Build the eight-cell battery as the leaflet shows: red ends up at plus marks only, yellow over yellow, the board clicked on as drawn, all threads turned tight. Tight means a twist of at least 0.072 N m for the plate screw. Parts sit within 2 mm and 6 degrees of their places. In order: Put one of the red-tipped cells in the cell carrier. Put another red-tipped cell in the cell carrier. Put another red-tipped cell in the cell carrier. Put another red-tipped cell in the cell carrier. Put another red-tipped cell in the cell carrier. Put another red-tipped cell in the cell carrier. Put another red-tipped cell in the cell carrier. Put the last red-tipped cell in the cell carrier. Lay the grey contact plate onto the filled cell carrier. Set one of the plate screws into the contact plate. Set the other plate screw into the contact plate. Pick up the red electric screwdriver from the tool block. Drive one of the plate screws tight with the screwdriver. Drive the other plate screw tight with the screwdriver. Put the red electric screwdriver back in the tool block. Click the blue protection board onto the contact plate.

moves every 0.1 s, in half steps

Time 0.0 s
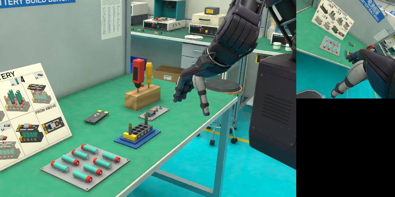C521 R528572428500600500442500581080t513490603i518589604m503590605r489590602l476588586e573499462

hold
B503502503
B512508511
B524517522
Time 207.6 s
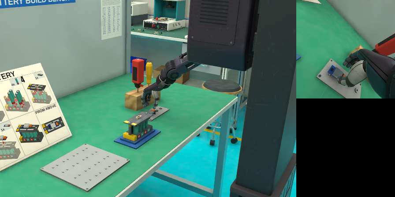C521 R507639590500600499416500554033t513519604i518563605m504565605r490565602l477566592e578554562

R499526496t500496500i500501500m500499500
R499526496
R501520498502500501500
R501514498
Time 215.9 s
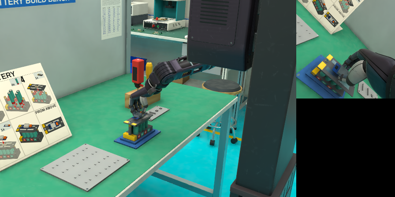C521 R495626540500600503413498550018t512523604i517553605m503554605r489549602l477550592e576565553

R499516497
R501518498
R501518498
hold
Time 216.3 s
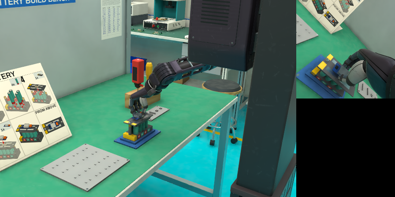C521 R495627539499600504414498550018t512522604i517553605m504553605r489549602l477550592e576566553

R501514498t504528488m500493497r501496499
R501508498
R501500498
R501496498
R499494497
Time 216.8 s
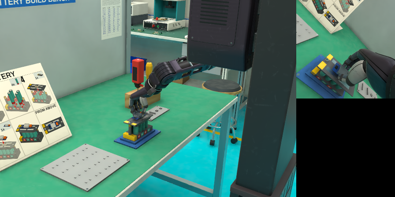C521 R495626540500600503413499550018t513523604i517553605m503554605r490549603l477550592e576566553

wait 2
Rt501521493i500487496m500494498r500496499
Rt500507498i500496499m500498499r500499500
Rt500499500i500501500m500501500r500501500l500501500
Rt500497500i500503500m500503500r500503500l500504500
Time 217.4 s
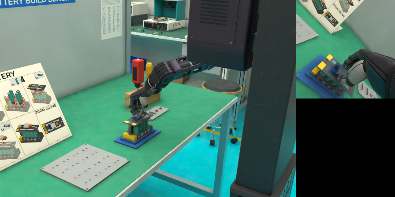C521 R495626539500600503413499550022t513520604i517555606m503555605r490550603l477551592e576566553

Rt500496500i500505500m500505500r500505500l500506500
Rt500490500i500512500m500511500r500512500l500516500
Rt500492500i500509500m500509500l499514500
Rt500496500r500510499l500510500
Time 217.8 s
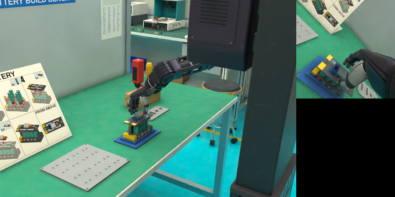C521 R495626539500600503414498550040t513512604i517565606m503565605r490561603l477566592e576566553

Rr500506499
hold
R501498498t500497500i500503499m500503500r500505500l500503500
R501492498
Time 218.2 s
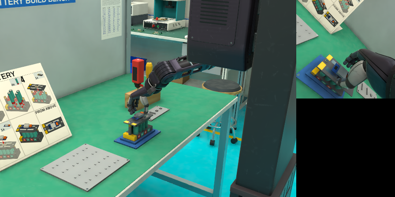C521 R495626539500600503414499550043t513511604i517567605m503567605r489567602l477569592e576566553

R501484498
R504472495i500501500l500501500
R512458489t500497500i500503500m500503500r500503500l500503500
R525442481
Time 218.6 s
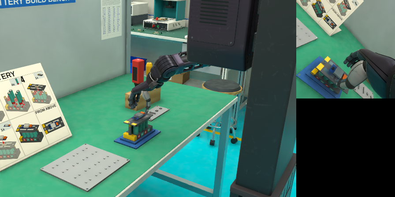C521 R497619538500600503414498550048t513509604i517570605m503570605r489570602l477572592e577564555

R536434474l500503500
R544436470
R544442470
R534456475e515478511
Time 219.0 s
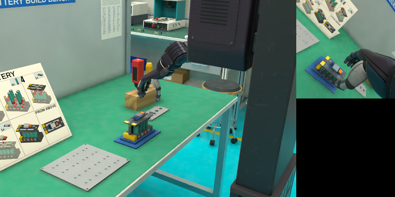C521 R506606533500600503414498550051t512507604i517571605m503571605r489572602l476574592e583559557

R521472482e504480512
R510486491
hold
hold
hold
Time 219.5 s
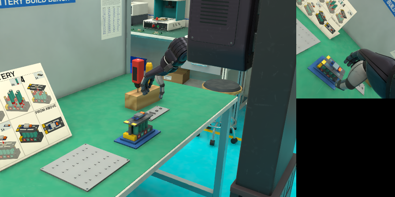C521 R508603531500600503414499550051t512507604i517571605m503571605r489572602l476574592e583556559

hold
hold
hold
R499502497
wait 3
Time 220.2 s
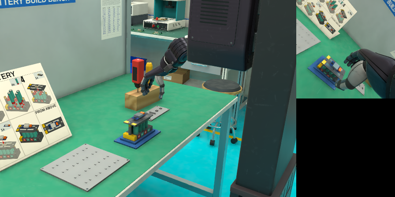C521 R508604531500600503414499550051t512507604i517571605m503571605r489572602l476574592e583556559

hold
hold
hold
hold
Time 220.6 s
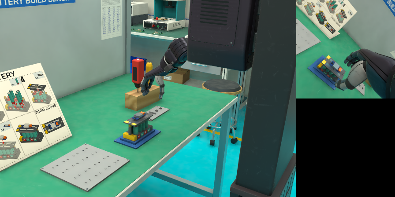C521 R508604531500600503414499550051t512507604i517571605m503571605r489572602l476574592e583556559

hold
hold
hold
hold
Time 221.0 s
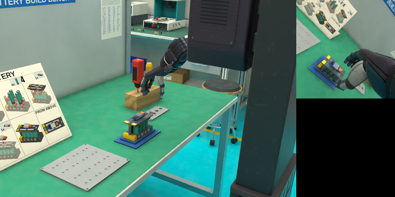C521 R508604531500600503414499550051t512507604i517571605m503571605r489572602l476574592e583556559

done
